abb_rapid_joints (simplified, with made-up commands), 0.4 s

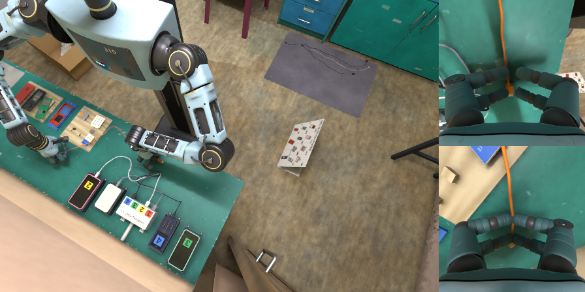R joints 63 59 -98 102 68 -63 8, 413 -276 817, 0 0 -100, 76 65 0, 0, tips 19 -6 109, 19 7 109, -19 6 108, -19 -6 108. L joints 48 40 -98 121 43 -80 74, 269 96 810, 1 0 -100, -97 24 0, 8, tips 19 13 108, 19 -12 108, -19 -12 108, -19 13 108. Torso joints 775. Base. Camera 424 477 1774, -30 -13 -95, -38 93 -1
T_ROB_R: MoveAbsJ [62.6,59.4,-97.5,101.7,67.8,-63.0,8.1], v10, fine, tool0;
T_ROB_R: g_MoveTo 0.0;
T_ROB_R: Set_thumb [18.6,-5.7,108.6];
T_ROB_R: Set_index [18.6,6.9,108.6];
T_ROB_R: Set_middle [-18.6,6.2,108.0];
T_ROB_R: Set_ring [-18.6,-6.2,107.9];
T_ROB_L: MoveAbsJ [47.6,40.0,-97.6,121.2,42.9,-79.5,74.4], v10, fine, tool0;
T_ROB_L: g_MoveTo 8.3;
T_ROB_L: Set_thumb [18.6,12.7,108.3];
T_ROB_L: Set_index [18.6,-11.8,108.3];
T_ROB_L: Set_middle [-18.6,-12.4,107.8];
T_ROB_L: Set_ring [-18.6,12.7,107.8];
Set_torso [775.2];
Set_base [0.0,0.0,0.0];

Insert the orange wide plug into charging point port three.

T_ROB_R: g_MoveTo 0.6;
T_ROB_R: Set_thumb [18.6,0.1,104.5];
T_ROB_R: Set_index [18.6,-2.0,101.6];
T_ROB_R: Set_middle [-18.6,-1.4,102.6];
T_ROB_R: Set_ring [-18.6,0.9,102.5];
T_ROB_L: MoveAbsJ [48.4,39.0,-99.0,120.3,43.0,-78.7,74.7], v20, fine, tool0;
T_ROB_L: g_MoveTo 17.1;
T_ROB_L: Set_thumb [18.6,16.7,108.9];
T_ROB_L: Set_index [18.6,-16.8,108.9];
T_ROB_L: Set_middle [-18.6,-15.2,108.7];
T_ROB_L: Set_ring [-18.6,15.7,108.7];
